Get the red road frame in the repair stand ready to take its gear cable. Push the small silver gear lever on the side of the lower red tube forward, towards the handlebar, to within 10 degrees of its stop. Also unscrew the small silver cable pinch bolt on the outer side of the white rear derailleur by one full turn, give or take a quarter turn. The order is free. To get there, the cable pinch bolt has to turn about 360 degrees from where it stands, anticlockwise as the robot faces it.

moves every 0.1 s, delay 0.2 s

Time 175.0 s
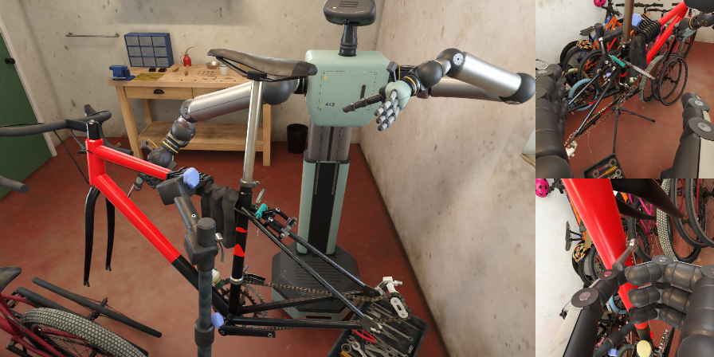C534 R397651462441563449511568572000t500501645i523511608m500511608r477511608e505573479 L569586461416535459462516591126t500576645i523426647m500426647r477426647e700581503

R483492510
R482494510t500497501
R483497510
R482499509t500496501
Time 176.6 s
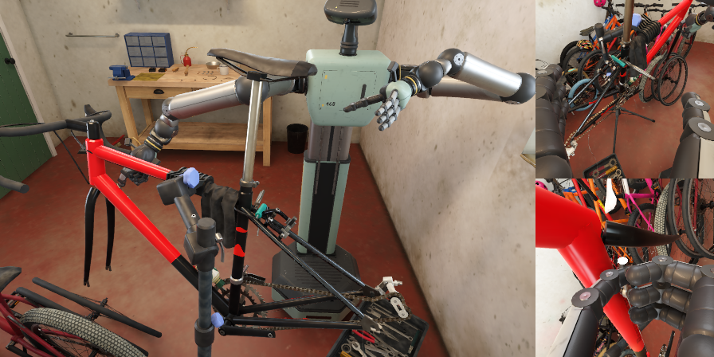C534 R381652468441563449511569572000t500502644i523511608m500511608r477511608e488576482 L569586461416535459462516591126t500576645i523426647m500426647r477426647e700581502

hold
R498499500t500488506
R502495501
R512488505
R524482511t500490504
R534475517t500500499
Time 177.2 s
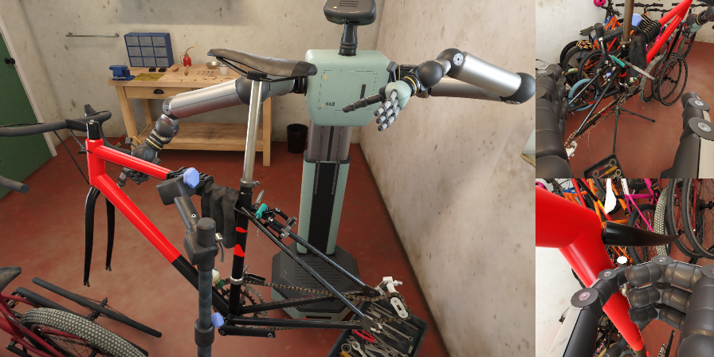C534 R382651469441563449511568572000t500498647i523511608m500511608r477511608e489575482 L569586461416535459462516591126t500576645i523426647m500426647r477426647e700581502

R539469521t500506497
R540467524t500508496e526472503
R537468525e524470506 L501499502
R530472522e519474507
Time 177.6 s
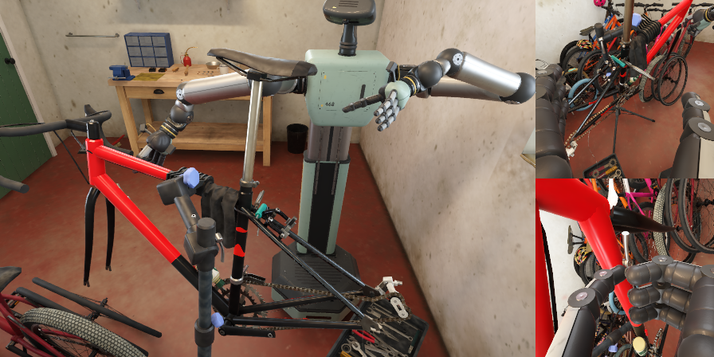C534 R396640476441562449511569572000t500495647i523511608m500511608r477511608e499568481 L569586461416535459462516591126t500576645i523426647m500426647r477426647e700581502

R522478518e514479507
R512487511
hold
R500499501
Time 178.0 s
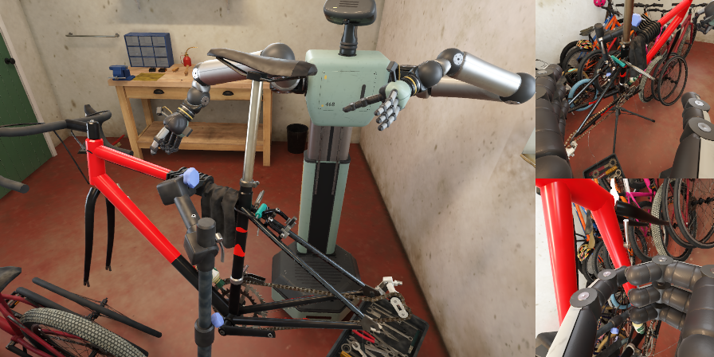C534 R408629484440562449510569572000t500499645i523511608m500511608r477511608e507557484 L569586461416535459462516591126t500576645i523426647m500426647r477426647e700581502

hold
R500500502 L500501501t500498500i500502500m500502500r500502500
R500501506 L502509500502497500500t500495500i500505500m500505500r500505500
R500504510 L503519498505493499500t500492500i500508500m500508500r500508500
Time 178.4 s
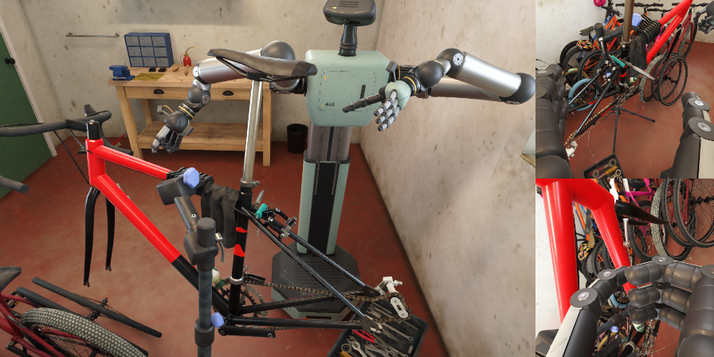C534 R408629484441563449511569572000t500500645i523511608m500511608r477511608e508555484 L569586461416535459462516591126t500576645i523426647m500426647r477426647e700581502

R498507514 L504531495508489498500t500490500i500510500m500510500r500510500
R497510516 L504538492509486498500t500490500i500510500m500510500r500510500
R497511517 L505541492510485498500t500492500i500510500m500510500r500510500
R498510517 L506541492510485497500t500493500i500510500m500510500r500510500
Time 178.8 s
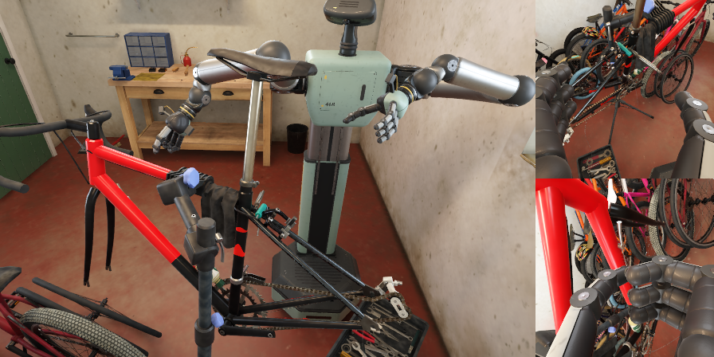C534 R408632488441562449511569572000t500500645i523511608m500511608r477511608e504555485 L570597458422541452451509587111t500566645i523437647m500437647r477437647e699582501

R498510518 L507541492510485497500t500494500i500511500m500511500r500511500e486502486
R498510518 L507540493510485498500t500493500i500511500m500511500r500511500
R498510519e478498507 L507539493510485498500t500493500i500511500m500511500r500511500
R498509519e477491511 L507540493511485497500t500492499i500511500m500511500r500511500
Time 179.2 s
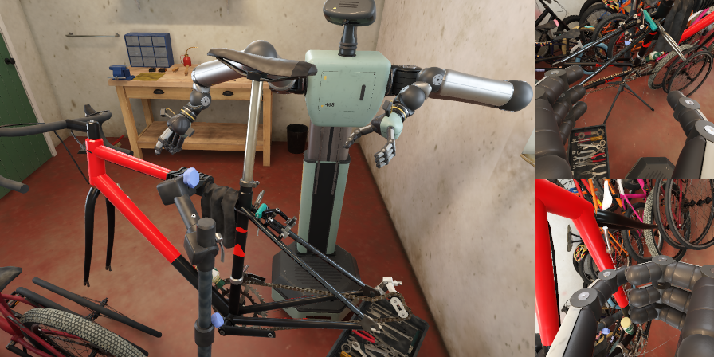C534 R407637495441562449511569572000t500500645i523511608m500511608r477511608e495555487 L573615454435551443433498575090t500558646i523450647m500450647r477450647e694584496

R498510518e477487515 L508539494511485497500t500491499i500511500m500511500r500511500
R498511518e478490515 L508538496510486498500t500490500i500512500m500512500r500512500
R499510518e477490517 L509537496510485498500t500490500i500512500m500512500r500512500
R499509518e476489520 L510536496510485497500t500490500i500512500m500512500r500512500
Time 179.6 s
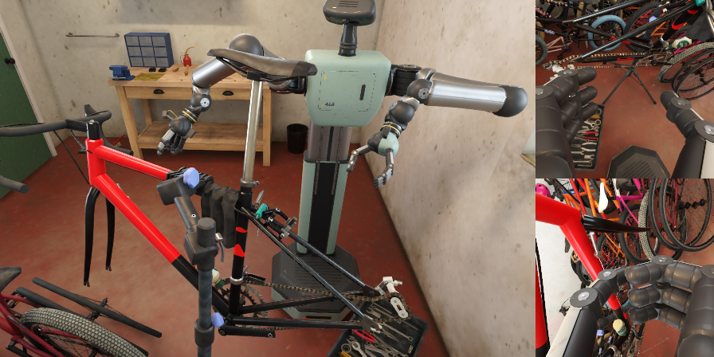C534 R406641502441562449510569572000t500500645i523511608m500511608r477511608e484552492 L576633450450563440419490557068t500549645i523463647m500463647r477463647e687586489

R499509518e477492518 L511535497510485497500t500490500i500512500m500512500r500512500
R499510518e477493520 L512535499511485497500t500490500i500506500m500506500r500506500e480499488
R499510518e476491524 L512533500511485497500t500489500i500506500m500506500r500506500e481489490
R499510517e478497521 L513532500510485497500t500488500e481485491
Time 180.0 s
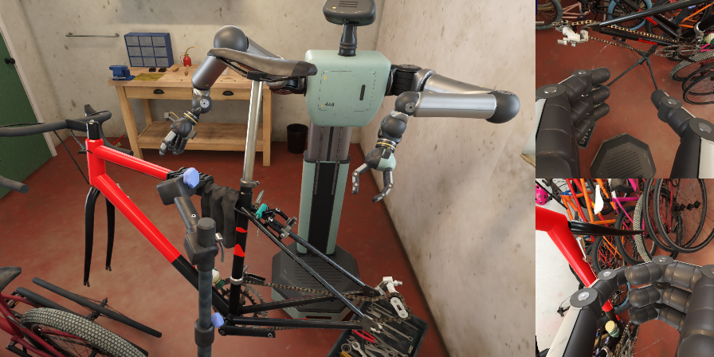C534 R405646509441562449510569572000t500500645i523511608m500511608r477511608e473548501 L580650449466573441408485536043t500538645i523477647m500477647r477477647e679589483

R499508514e484502512 L514530501510485498500t500487500e483489491
R500505511 L515531502510485498500t500497499i500503499m500503499r500503499e483491493
R501501506500500500500 L516530503510486497500t500491497i500506498m500506498r500506498e486498494
L517529504511486497500t500497500i500500499m500500499r500500499e485498494
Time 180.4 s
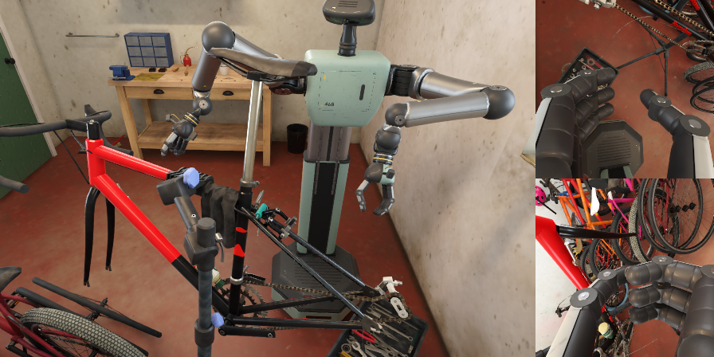C534 R403650515441562449510569572000t500500645i523511608m500511608r477511608e463547511 L586664449481583448402485512026t500525645i523481647m500481647r477481647e671584479

L518529505511485498500t500497500i500501500m500501500r500501500e487498495
L518527505510485498500t500492497i500503499m500503499r500503499
L518526506510485498500t500499501i500498501m500498501r500498501
L518527507511485497500t500500501e493506497
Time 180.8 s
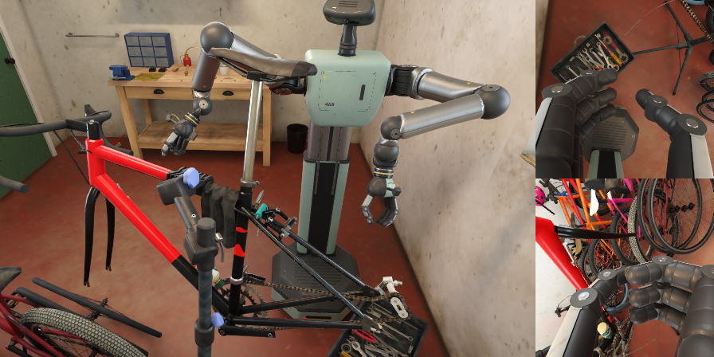C534 R404650516441562449510569572000t500500645i523511608m500511608r477511608e462547512 L593677450494591459401488488020t500521644i523483646m500483646r477483646e665583477

L519526508511486498500e492502497
L519524508510486498500e495505498
L520524508510485498500
L520524509510486498500
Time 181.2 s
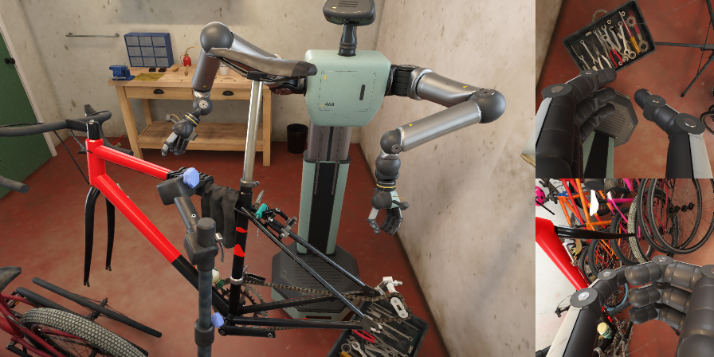C534 R403650516441562449511569572000t500500645i523511608m500511608r477511608e462547512 L601689453505596474406495465020t500520645i523482647m500482647r477482647e662586476

L520524509511486498500
L521524510511485498500
L521524510510485497500
L521524510510486497500
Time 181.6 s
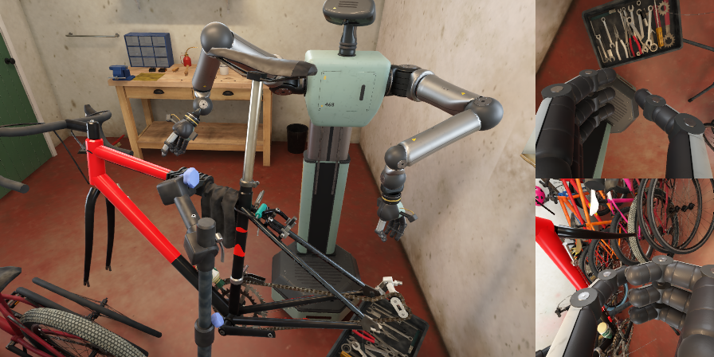C534 R404650516441562449510569572000t500500645i523511608m500511608r477511608e462547512 L610700457512599491416505446020t500520645i523482647m500482647r477482647e663592476

L521524510510486498500
L521522510510486498500
L518518509508488499500
L513513506506491499500
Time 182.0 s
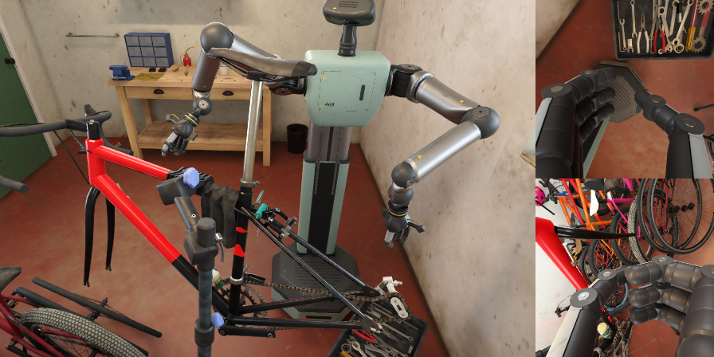C534 R403650516441562449511569572000t500500645i523511608m500511608r477511608e462547512 L619711461516598510430518431020t500520645i523482647m500482647r477482647e664599477

L507506504
hold
L500499501500500500500
hold
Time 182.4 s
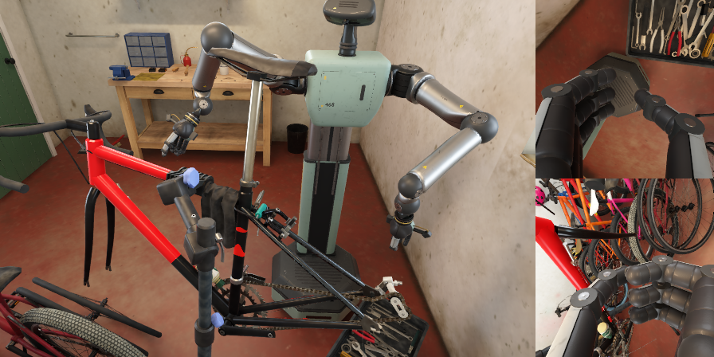C534 R404650516441562449510569572000t500500645i523511608m500511608r477511608e462547512 L623716463516597519438524425020t500520645i523482647m500482647r477482647e665604478

hold
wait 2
R502499501 L502499501
R503499502
hold
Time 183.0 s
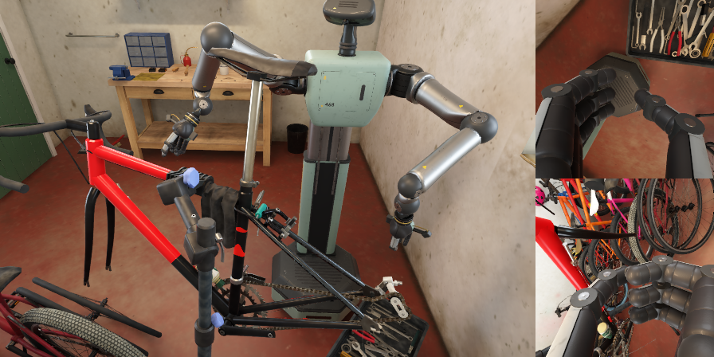C534 R404650516441562449511569572000t500500645i523511608m500511608r477511608e462547512 L623716463516597519438524425020t500520645i523482647m500482647r477482647e665604478

hold
R501498501
hold
R501499501 L501500501
R501502501 L501503502
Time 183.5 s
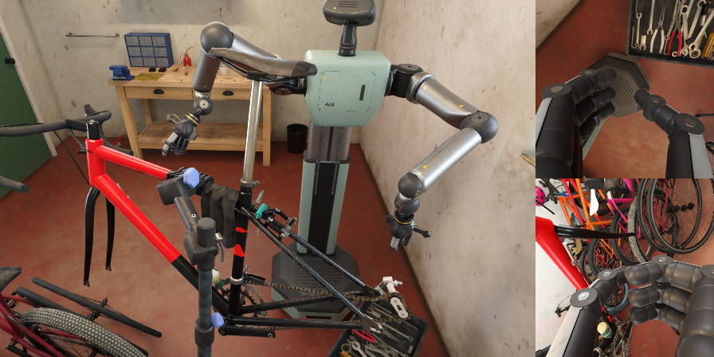C534 R404650516441562449511569572000t500500645i523511608m500511608r477511608e462547512 L623716463516597519438524425020t500520645i523482647m500482647r477482647e665604478

R501506502e502506497 L501506502e499506499
R501509502e503510497 L501509501e499509499
R502511501e504513497 L501512501e499513500
R502514501e503515497 L501515500e499516500
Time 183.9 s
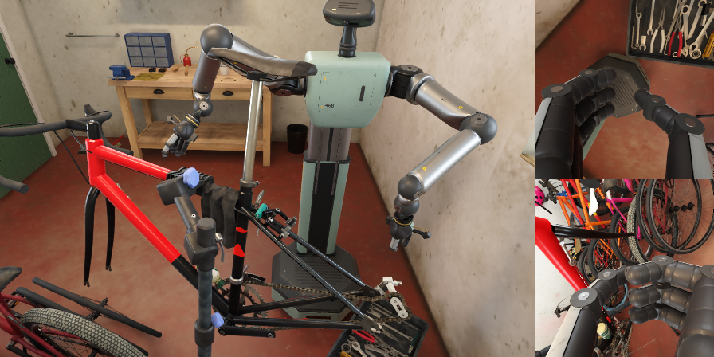C534 R404652516441562449511569572000t500500645i523511608m500511608r477511608e461549512 L623718464516597519438524425020t500520645i523482647m500482647r477482647e665605478

R501517501e502519497 L501518501e499519500
R501521501e501521498 L501521501e498522500
R501523501e500523498 L500523501e498524500
R501526502e499525498 L500527501e497525500
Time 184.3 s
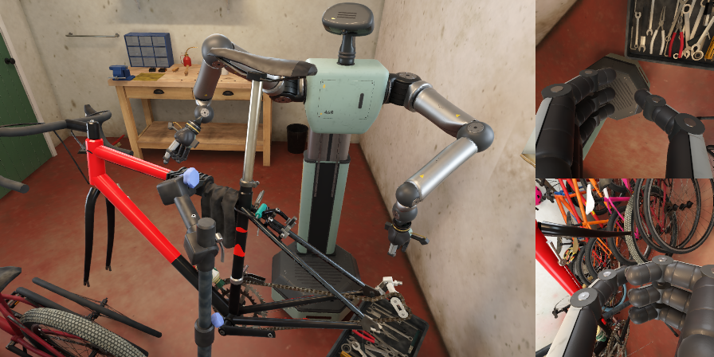C534 R404660516441562449511569572000t500500645i523511608m500511608r477511608e462556512 L623725464516597519438525425020t500520645i523482647m500482647r477482647e665612478

R501524502e500524498 L501525501e498524500
R501522501e502522498 L501522501e499523500
R502521501e502522498 L502522501e499523500
R502520502e502522497 L501522501e499523500
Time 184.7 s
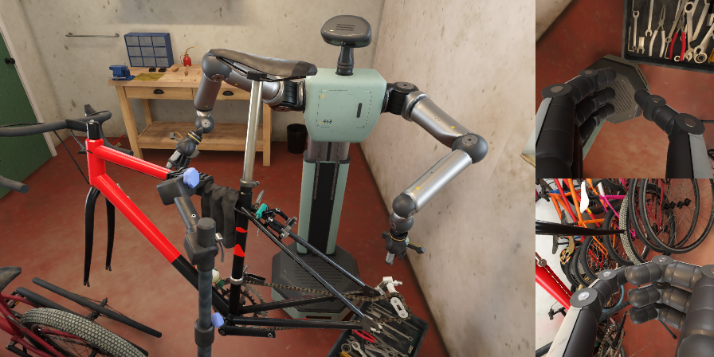C534 R404671516441562449511569572000t500500645i523511608m500511608r477511608e461566512 L623736463516597519438524425020t500520645i523482647m500482647r477482647e664622477

R501520502e502521497 L501521501e499522500
R501520501e502520498 L501520501e499521500
R501520501e503521498 L501519501e499521500
R501519502e503521497 L501520501e499521500
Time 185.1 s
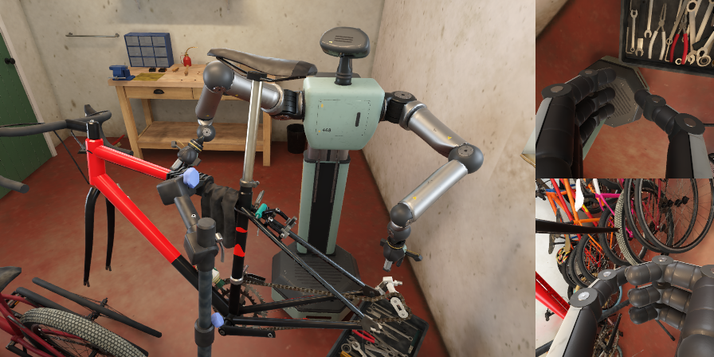C534 R404680516441562449511569572000t500500645i523511608m500511608r477511608e461576512 L623746463516597519438524425020t500520645i523482647m500482647r477482647e664632478

R501520502e502521498 L501521501e499522500
R501522501e501522498 L501522501e499523500
R501521501500500500500e502522497 L500521501e499523500
R501519501e503520497 L500519500e499521500
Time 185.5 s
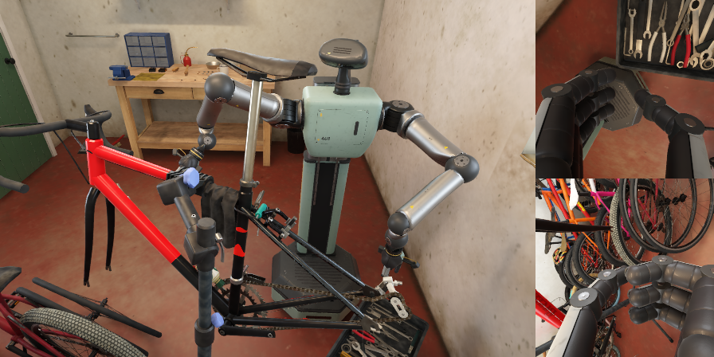C534 R404690516441562449511569572000t500500645i523511608m500511608r477511608e461585512 L623755464516597519438524425020t500520645i523482647m500482647r477482647e664641478

R502520502e502521498 L501521501e499521500
R502520501e502521498 L501521501e499521500
R501520501e501522498 L501521501e498522500
R501518501e502520498 L501519500e499520500
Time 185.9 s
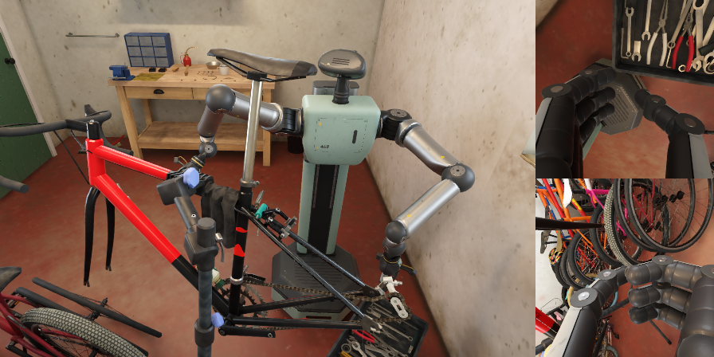C534 R404699516441563449511569572000t500500645i523511608m500511608r477511608e461594512 L623765464516597519438524425020t500520645i523482647m500482647r477482647e664651478

R501519502e502520498 L500520501e499521500
R501520502e502521498 L500520501e499522500
R501521501e501522498 L501521501e499522500
R501519501e502521498 L501520500e499521500
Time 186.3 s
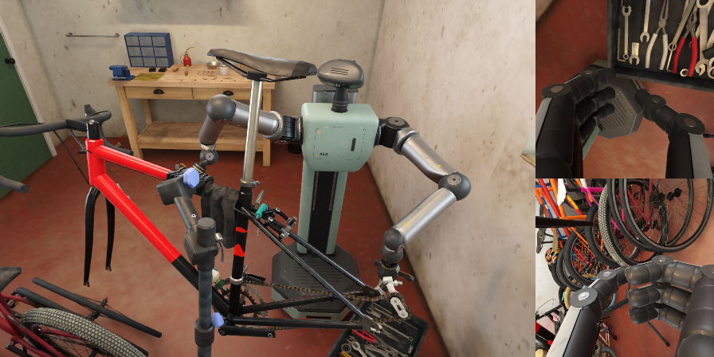C534 R404708516441563449511569572000t500500645i523511608m500511608r477511608e461603512 L623774464516597519438524425020t500520645i523482647m500482647r477482647e664660478

R501519501e502521498 L501520501e499521500
R501519501e502521498 L501520501e499521500
R501519501e502520498 L501520501e499521500
R501520501e501521498 L500521500e499521500
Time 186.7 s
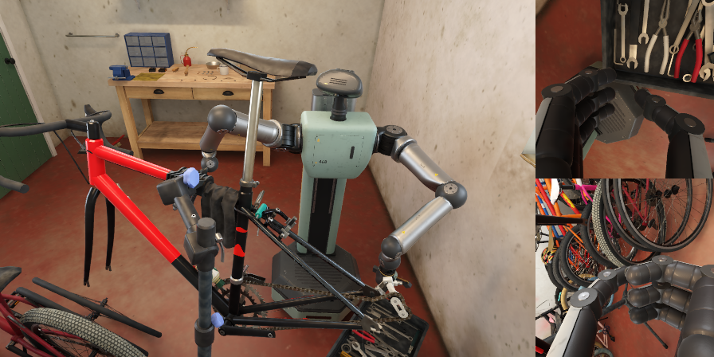C534 R404717516441563449511569572000t500500645i523511608m500511608r477511608e461613512 L623783464516597519438525425020t500520645i523482647m500482647r477482647e664669478

R501519501e502520498 L500519501e499520500
R501519501e502520498 L500519501e499520500
R501520501e502521498 L501520501e499521500
R501520501e501522498 L501521500e499522500
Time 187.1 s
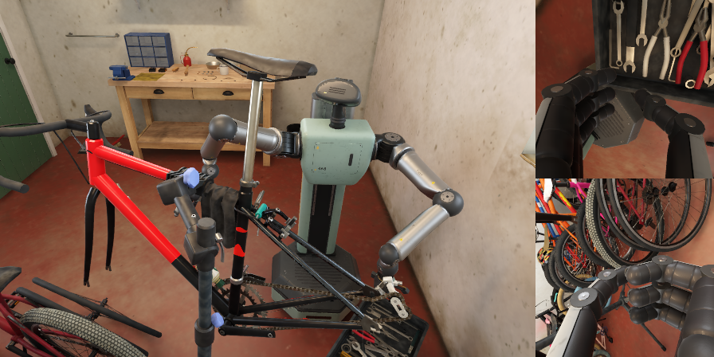C534 R404726516441563449511569572000t500500645i523511608m500511608r477511608e461621512 L623792464516597519438524425020t500520645i523482647m500482647r477482647e664678477

R501519501e501520499 L501520500e499521500
R501519501e502520499 L501520501e499521500
R501520501e502521498 L500521501e499522500
R501520501e501522498 L500521501e499522500
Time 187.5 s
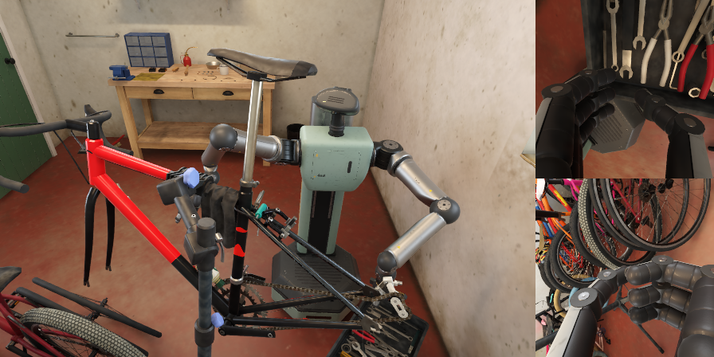C534 R404735516441563449511569572000t500500645i523511608m500511608r477511608e461631512 L624801463516597519438525425020t500520645i523482647m500482647r477482647e664687477

R501519501e501521498 L501519501e499521500
R501517501e502519498 L501518501e500519500
R501515502e504517498 L500516500e500518500
R501513501e506516498 L500513500e500517500
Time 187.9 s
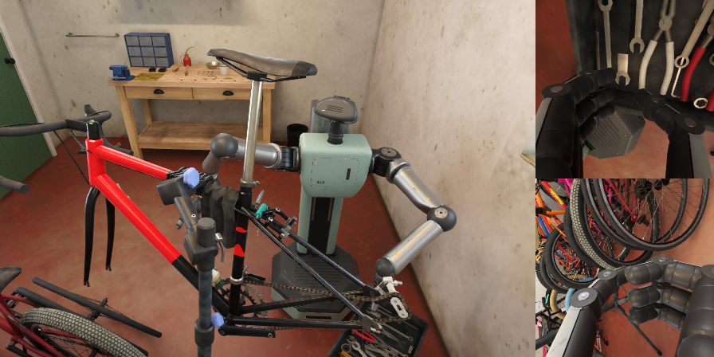C534 R404744516441563449511569572000t500500645i523511608m500511608r477511608e461640512 L624810464516597519438525425020t500520645i523482647m500482647r477482647e664696478

R500509501e504512497 L501509500e500512500
R501505501e502507498 L501506500e500507500
R501503501 L500503501
hold
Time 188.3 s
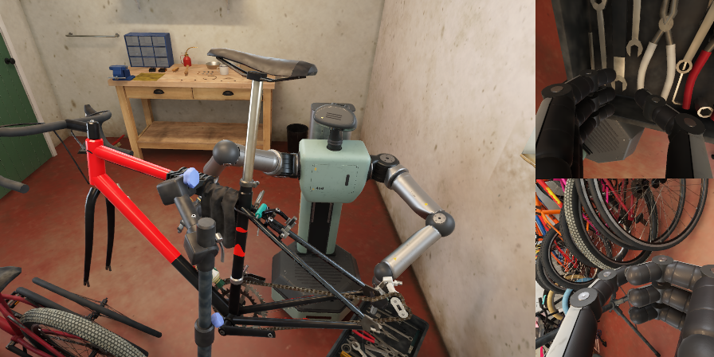C534 R404749516441563449511569572000t500500645i523511608m500511608r477511608e462646512 L624815463516597519438525425020t500520645i523482647m500482647r477482647e665703478

hold
hold
L503508495
L504516490500499500500
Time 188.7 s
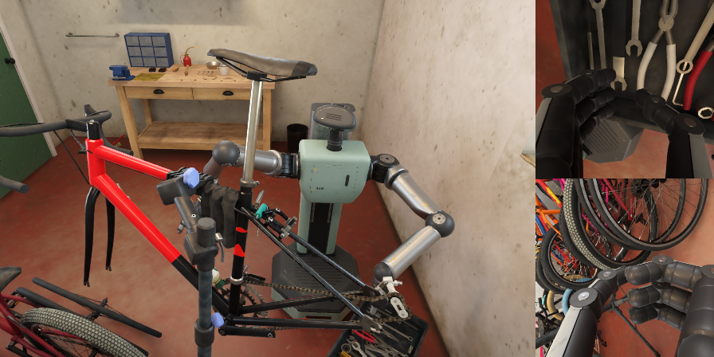C534 R404750516441563449511569572000t500500645i523511608m500511608r477511608e462647512 L623815464516597519438524425020t500520645i523482647m500482647r477482647e665703478

L506525485500498500500
L507529483499498501500
L506524488499499501500
L504517495
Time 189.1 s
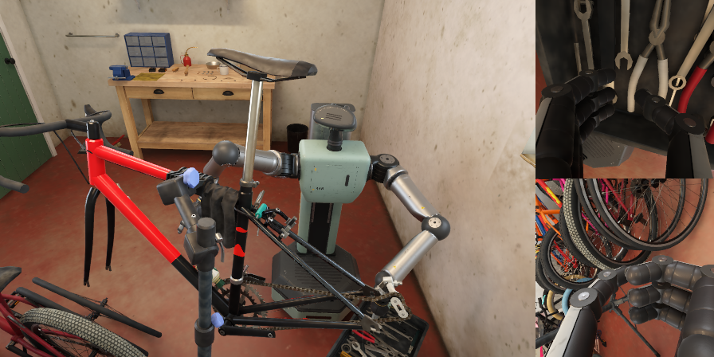C534 R404750516441563449511569572000t500500645i523511608m500511608r477511608e462647512 L625824458515597519440525424020t500520645i523482647m500482647r477482647e662707477

L502511499
L502508499
L504504498
L507502496
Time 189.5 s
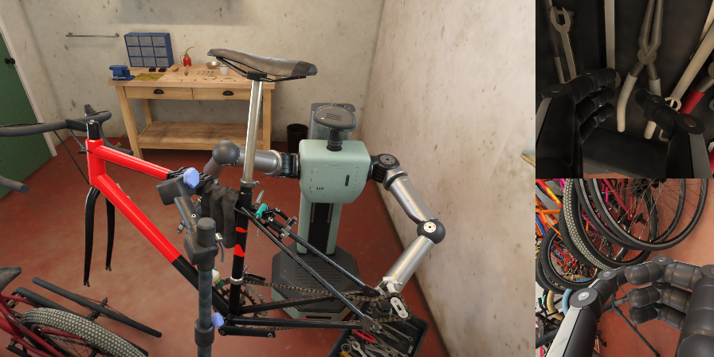C534 R404750516441563449511569572000t500500645i523511608m500511608r477511608e462647512 L627831456515597519440524424020t500520645i523482647m500482647r477482647e659712477

L510500493
L511500492
L511500492t500501500
L511500492
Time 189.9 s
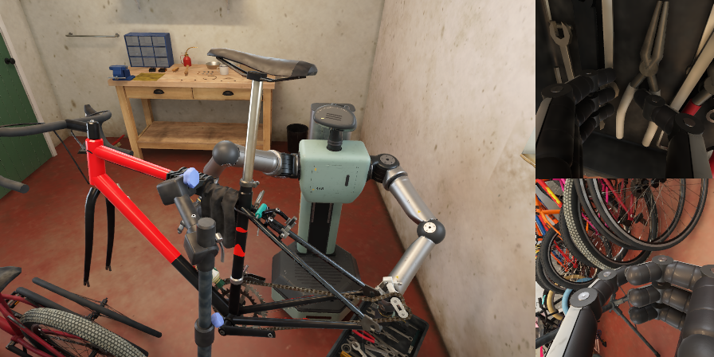C534 R404750516441563449511569572000t500500645i523511608m500511608r477511608e462647512 L630832454515597519440524424020t500519645i523482647m500482647r477482647e659713478

L511500493t500502501
L510500494
L506500496
hold
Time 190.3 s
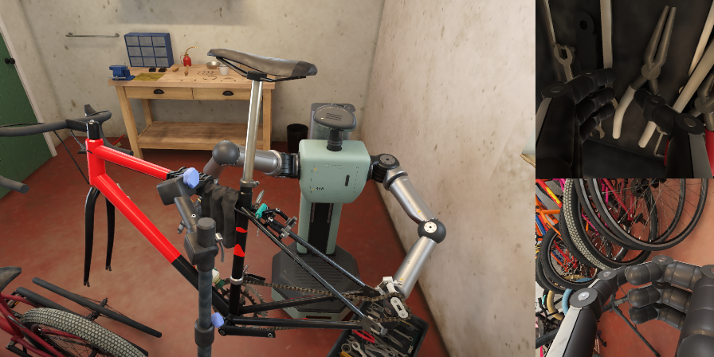C534 R404750516441563449511569572000t500500645i523511608m500511608r477511608e462647512 L634832450515597519440524424020t500520645i523482647m500482647r477482647e660713478

hold
hold
L504500498t500502500
L507500496
L506500497
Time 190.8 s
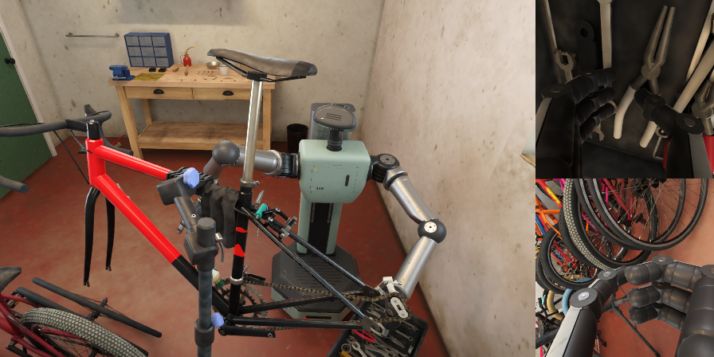C534 R404750516441563449511569572000t500500645i523511608m500511608r477511608e462647512 L635832449515597519440524424020t500520645i523482647m500482647r477482647e660712478

L504500498
L502496499
L500492501
L496487504t500500501
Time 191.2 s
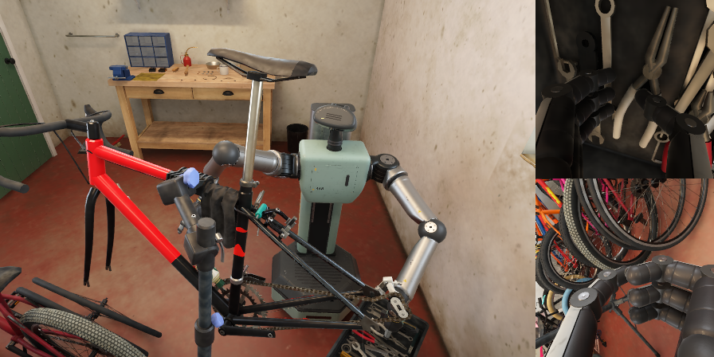C534 R404750516441563449511569572000t500500645i523511608m500511608r477511608e462647512 L637831448515597519440524424021t500521645i523482647m500482647r477482647e660712478

L490483507500500501500t500499500
L477485512499500505500
L465491515499500509500
L458498514499499511500
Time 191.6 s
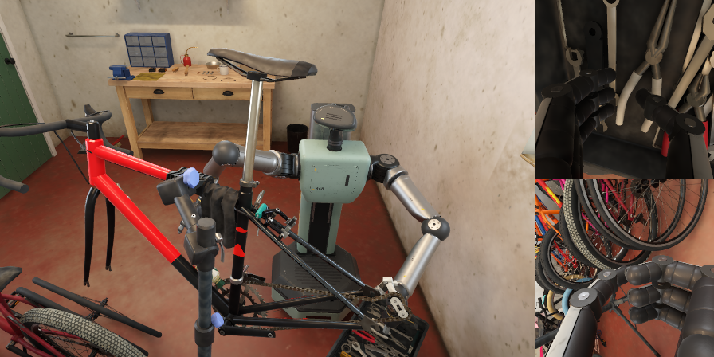C534 R404750516441563449511569572000t500500645i523511608m500511608r477511608e462647512 L634826450513597518440523424021t500521645i523482647m500482647r477482647e662709478

L457505513499499511500
L465508509499499508500
L476508506500500505500
L488505503500500503500
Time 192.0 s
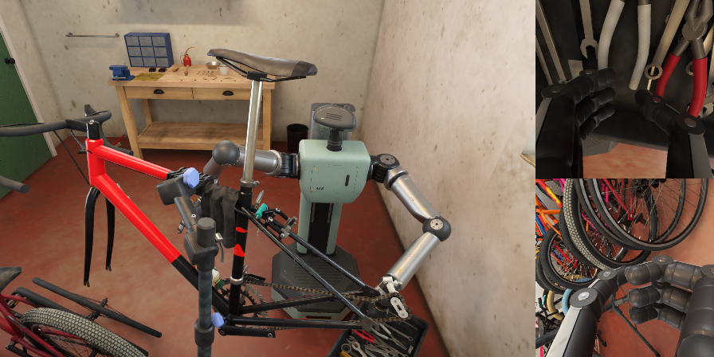C534 R404750516441563449511569572000t500500645i523511608m500511608r477511608e462647512 L616826456499599517438512423021t500521645i523482647m500482647r477482647e665710479

hold
R501498501 L500499500
hold
hold
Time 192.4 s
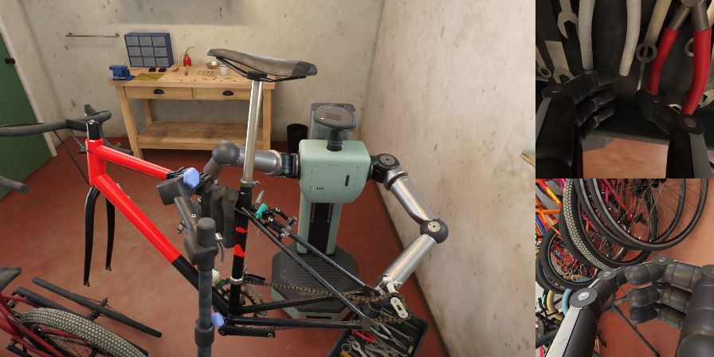C534 R404750516441563449511569572000t500500645i523511608m500511608r477511608e462647512 L611828456495598517438510423021t500521645i523482647m500482647r477482647e663713479

hold
L501502500
L501505501
L501507501
L501506501
L501503501
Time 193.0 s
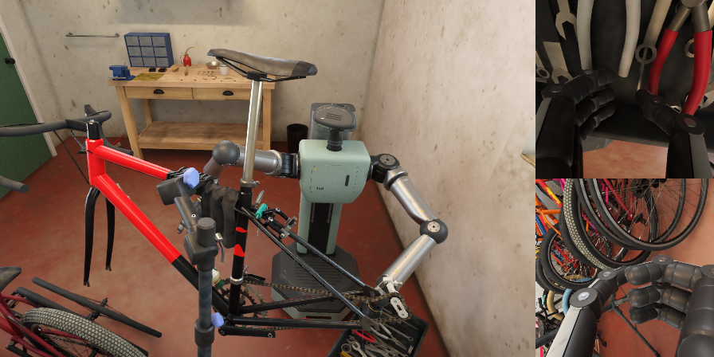C534 R404750516441563449511569572000t500500645i523511608m500511608r477511608e462647512 L611829456495598517438510423021t500521645i523482647m500482647r477482647e662714479

hold
hold
L500501501
L500502501
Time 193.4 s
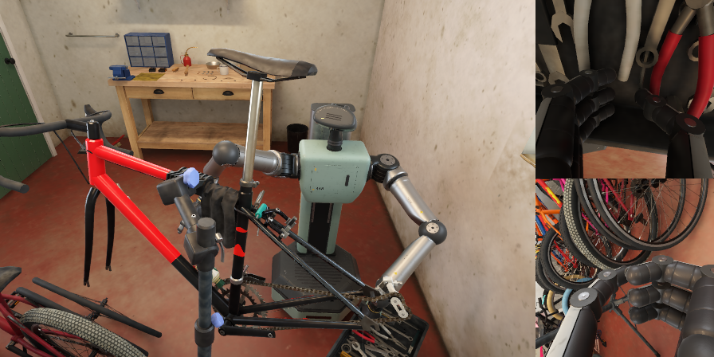C534 R404750516441563449511569572000t500500645i523511608m500511608r477511608e462647512 L611831456495598517438510423021t500521645i523482647m500482647r477482647e662715479

L501502501
L501502500e496499498
L500502500
L500501500
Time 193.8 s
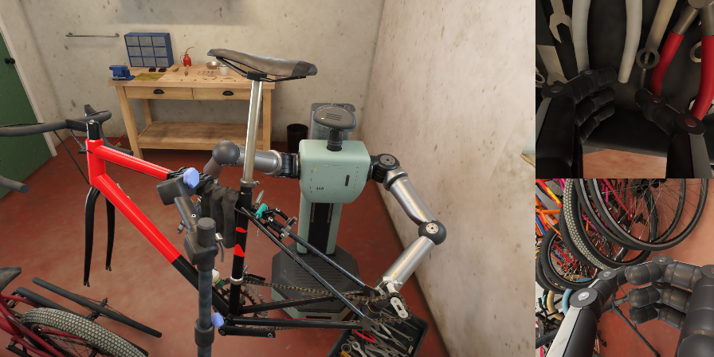C534 R404750516441563449511569572000t500500645i523511608m500511608r477511608e462647512 L611832457495598517438510423021t500521645i523482647m500482647r477482647e662715479

L501502501
L501502501
L501499501
hold
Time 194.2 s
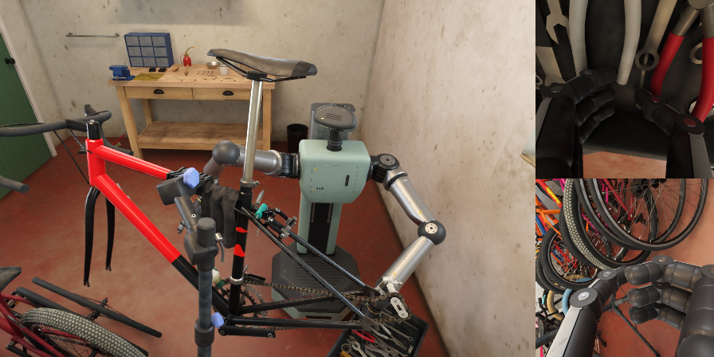C534 R404750516441563449511569572000t500500645i523511608m500511608r477511608e462647512 L611832456495599516438510423020t500520645i523482647m500482647r477482647e661715479

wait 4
L500500500
hold
L502500502t500501501
L503500504
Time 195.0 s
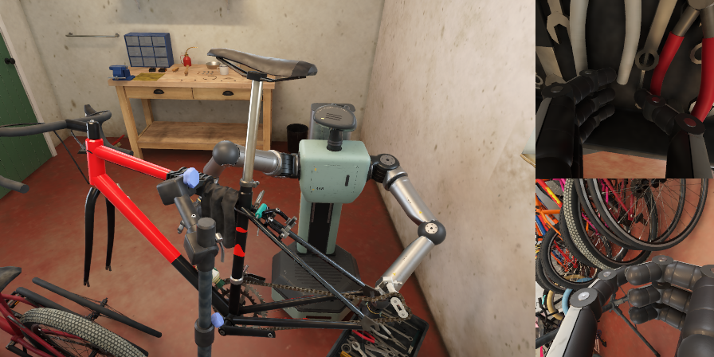C534 R404750516441563449511569572000t500500645i523511608m500511608r477511608e462647512 L611832456495598517438510423020t500520645i523482647m500482647r477482647e661715479

L504500505
L504501506
L505501507
L506501507
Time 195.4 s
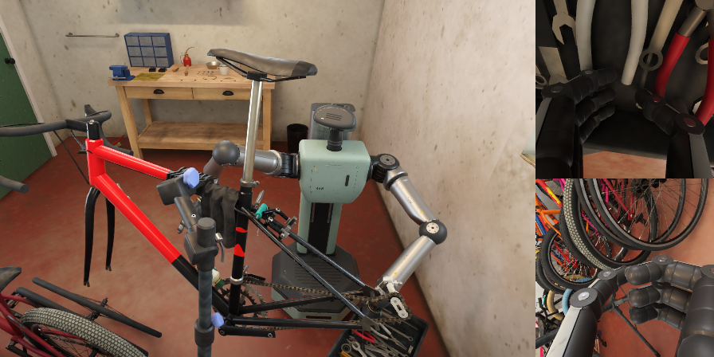C534 R404750516441563449511569572000t500500645i523511608m500511608r477511608e462647512 L612832458495599516438510423021t500521645i523482647m500482647r477482647e662715479

L506501507
L505501507t500499500
L504501506
L504501506
